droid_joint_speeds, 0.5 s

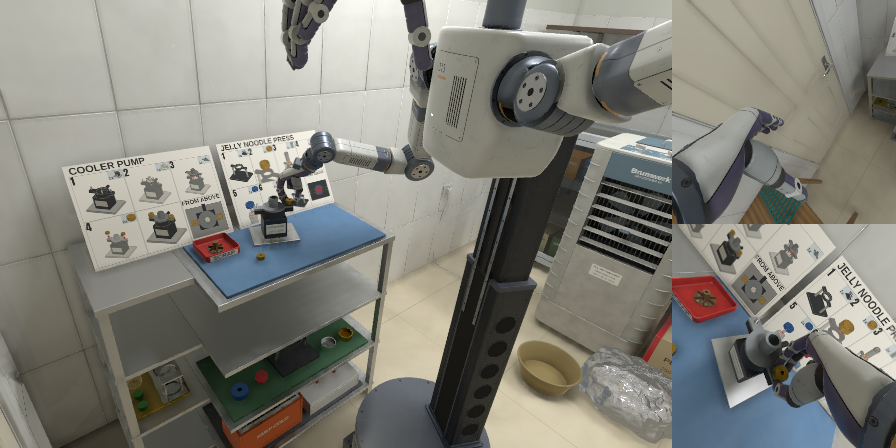R joints -15 24 6 119 -3 -79 48, 407 -401 139, 0 -1 -100, 73 -68 0, 20, tips 14 30 124, 24 66 125, 6 64 124, -10 40 65, -21 39 59. L joints 11 115 19 108 109 -75 25, 441 398 647, 0 0 -100, -100 0 0, 96, tips 15 12 123, 21 -106 124, 4 -106 125, -13 -107 122, -28 -104 102. Torso joints 901. Camera 548 763 676, -22 -86 -47, -97 22 6

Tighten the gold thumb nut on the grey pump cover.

[0.57, -0.47, -0.02, -0.43, -0.86, -0.96, 1.12, 0.98, 0.003, 0.018, -0.006, -0.001, -0.012, -0.002, -0.002, -0.011, -0.003, 0.000, 0.000, -0.005, 0.002, 0.002, -0.005, 0.00, 0.01, 0.00, 0.01, 0.00, 0.00, 0.01, 0.00, 0.000, 0.000, 0.000, 0.000, 0.000, 0.000, 0.000, 0.000, 0.000, 0.000, 0.000, 0.000, 0.000, 0.000, 0.000, 0.001]
